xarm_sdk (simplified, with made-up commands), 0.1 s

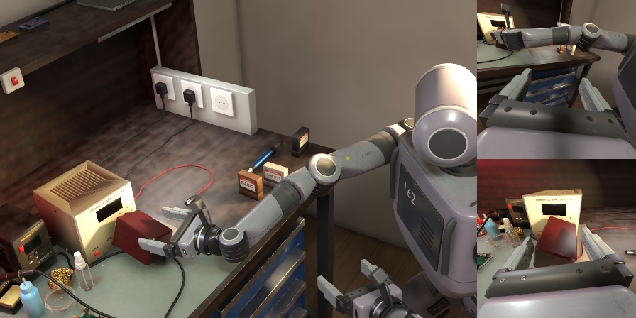R 735 -121 98, 79 -61 -9, -60 -79 13, 94. L 369 151 110, 27 -95 -15, -96 -27 -5, 94. Camera 676 1004 1001, -11 -83 -55, -98 18 -8
right.set_servo_cartesian([735.1, -120.6, 98.2, 124.3, -80.7, 18.3])
right.set_gripper_position(850)
left.set_servo_cartesian([369.3, 150.8, 110.2, -161.9, -81.0, -92.3])
left.set_gripper_position(850)

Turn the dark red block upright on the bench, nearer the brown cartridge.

right.set_servo_cartesian([734.1, -123.6, 93.5, 141.2, -83.2, 1.1])
left.set_servo_cartesian([369.4, 150.5, 110.2, -162.0, -81.0, -92.2])
